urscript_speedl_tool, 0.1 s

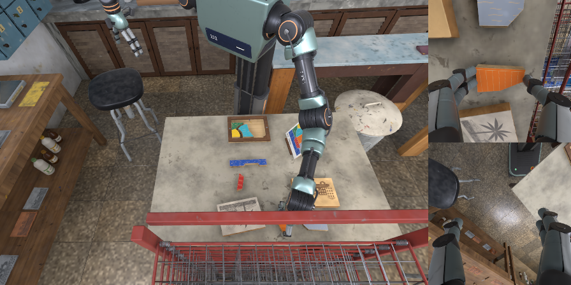R -402 542 885, 0 100 0, 77 0 -64, 126, tips 0 -75 146, 12 74 147, -12 74 147. L 244 942 237, 0 100 0, -9 0 -100, 79, tips 0 49 146, 12 -47 147, -12 -47 147. Base. Camera 968, -4 83 56, 100 5 0

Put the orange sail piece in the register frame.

speedl(in_tool([0.000, 0.000, 0.000, 0.00, 0.00, 0.00]), a=5) # right
rq_move(0) # right
set_thumb([0.000, 0.000, 0.000]) # right
set_index([0.000, 0.000, 0.000]) # right
set_middle([0.000, 0.000, 0.000]) # right
speedl(in_tool([-0.002, -0.013, -0.070, 0.00, 0.00, 0.00]), a=5) # left
rq_move(125) # left
set_thumb([0.000, 0.000, 0.000]) # left
set_index([0.000, 0.000, 0.000]) # left
set_middle([0.000, 0.000, 0.000]) # left
set_base([0.000, 0.000, 0.00])
